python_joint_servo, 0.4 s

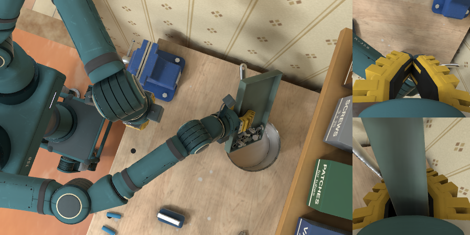R joints -3 92 76 51 71 -37 -24, 768 243 1110, 61 59 -53, 77 -30 56, 3. L joints 33 30 70 96 -48 84 45, 520 141 1286, 11 0 -99, -1 100 0, 0. Torso joints 203. Camera 618 101 1985, -3 7 -100, 94 34 -1
right.servo_j([-0.045, 1.613, 1.328, 0.890, 1.234, -0.647, -0.427])
right.gripper.move(0.003)
left.servo_j([0.582, 0.520, 1.218, 1.683, -0.838, 1.461, 0.787])
left.gripper.move(0.000)
torso.move(0.203)

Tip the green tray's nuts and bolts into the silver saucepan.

right.servo_j([-0.051, 1.614, 1.337, 0.871, 1.239, -0.652, -0.388])
right.gripper.move(0.000)
left.servo_j([0.583, 0.518, 1.219, 1.685, -0.838, 1.461, 0.787])
